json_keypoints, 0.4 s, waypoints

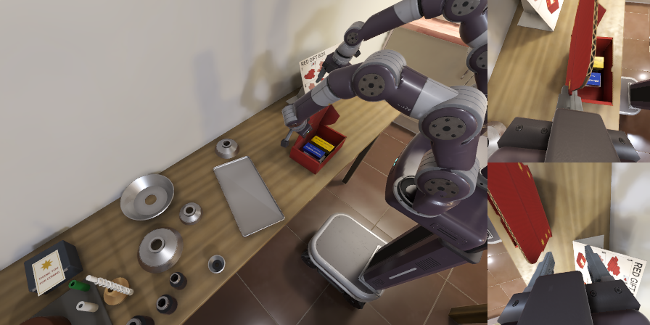R 545 -110 286, 22 1 -97, 97 -5 22, 60. L 497 98 185, 9 -60 -79, -99 4 -15, 4. Base. Camera 191 744 844, 44 -43 -79, -71 -70 -1
{"right": {"points": [518.3, -111.9, 403.3, 505.8, -108.4, 277.4, 584.1, -112.5, 295.3]}, "left": {"points": [485.7, 170.3, 280.7, 485.0, 98.8, 183.6, 508.7, 97.9, 187.0]}, "base": [0.0, 0.0, 0.000]}

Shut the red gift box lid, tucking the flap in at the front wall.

{"right": {"points": [518.2, -11.7, 413.2, 506.4, -9.5, 287.2, 584.7, -13.4, 305.5]}, "left": {"points": [485.6, 169.6, 280.9, 487.5, 99.3, 183.2, 507.6, 98.5, 186.3]}, "base": [0.4, 0.3, 0.000]}
